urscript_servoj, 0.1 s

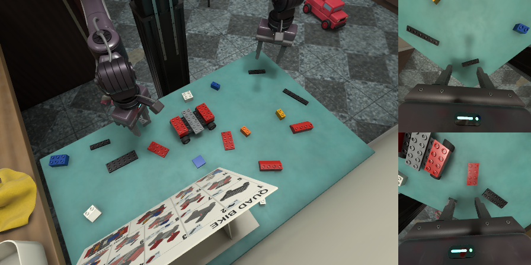R joints -39 -7 8 126 0 -86 -47, 249 -259 82, 0 0 -100, 59 -81 0, 48. L joints -39 -1 2 127 -8 -88 -45, 256 223 96, 0 0 -100, -78 -62 0, 60. Torso joints 821. Base. Camera 627 -283 644, -41 24 -88, 54 84 -2
servoj([-0.6840, -0.1200, 0.1464, 2.1905, -0.0036, -1.4992, -0.8168]) # right
rq_move(144) # right
servoj([-0.6852, -0.0218, 0.0346, 2.2249, -0.1477, -1.5369, -0.7927]) # left
rq_move(117) # left
set_torso([0.821])
set_base([0.000, 0.000, 0.0000])

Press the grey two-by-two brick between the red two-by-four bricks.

servoj([-0.7908, -0.1205, 0.0860, 2.1846, 0.1245, -1.3881, -0.6119]) # right
rq_move(145) # right
set_base([0.000, 0.000, 0.0002])
